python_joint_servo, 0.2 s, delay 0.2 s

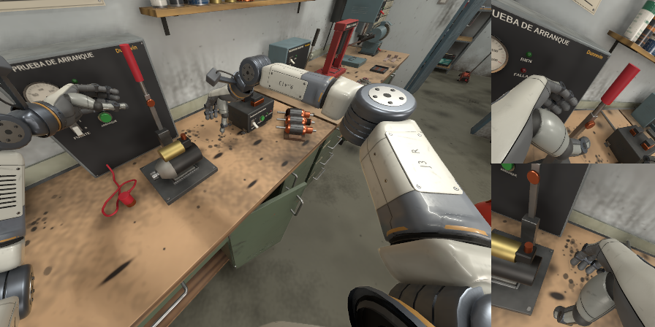R joints 99 25 -96 63 -77 49 -165, 605 -27 1055, -5 27 -96, 90 43 7, 68, tips 15 5 124, 21 88 125, 4 88 125, -12 88 121, -28 91 109. L joints 44 40 -7 95 57 -56 62, 608 219 1160, 49 -78 -38, -87 -48 -13, 52, tips 15 -13 124, 21 -80 125, 4 -80 125, -13 -81 121, -28 -82 109. Torso joints 581. Camera 117 -18 1372, 66 -15 -74, -22 -97 0
right.servo_j([1.729, 0.433, -1.672, 1.099, -1.342, 0.852, -2.872])
right.gripper.move(0.068)
right.move_thumb(0.015, 0.005, 0.124)
right.move_index(0.021, 0.088, 0.125)
right.move_middle(0.004, 0.088, 0.125)
right.move_ring(-0.012, 0.088, 0.121)
right.move_little(-0.028, 0.091, 0.109)
left.servo_j([0.763, 0.689, -0.131, 1.652, 1.002, -0.969, 1.085])
left.gripper.move(0.052)
left.move_thumb(0.015, -0.013, 0.124)
left.move_index(0.021, -0.080, 0.125)
left.move_middle(0.004, -0.080, 0.125)
left.move_ring(-0.013, -0.081, 0.121)
left.move_little(-0.028, -0.082, 0.109)
torso.move(0.581)

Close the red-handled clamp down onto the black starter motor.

right.move_index(0.020, 0.088, 0.125)
right.move_ring(-0.012, 0.088, 0.122)
right.move_little(-0.027, 0.091, 0.109)
left.servo_j([0.813, 0.596, -0.037, 1.428, 1.293, -0.848, 0.878])
left.move_middle(0.004, -0.081, 0.125)
